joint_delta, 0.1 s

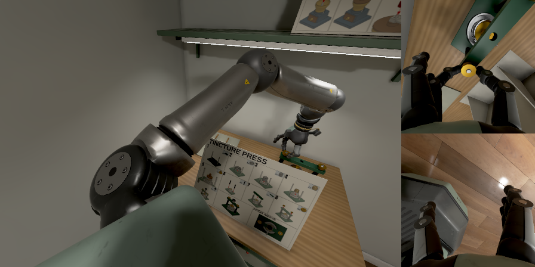R joints -22 18 -29 44 5 -15 147, 67 -351 375, 9 -12 -99, -43 -90 7, 126, tips 0 -75 145, 23 74 147, 0 74 147, -23 74 147. L joints 115 13 -141 63 -58 42 -161, 676 212 1013, -1 -1 -100, -55 -84 1, 24, tips 0 23 145, 23 -78 145, 0 -19 146, -23 -77 145. Torso joints 762. Base. Head 58 41. Camera 99 71 1498, 41 64 -65, 84 -54 0

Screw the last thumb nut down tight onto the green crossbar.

Rt500500500i500500500m500500500r500500500 L494507518497486487555501t500501500i500500500m500499500r500500500 B500500500 E499500
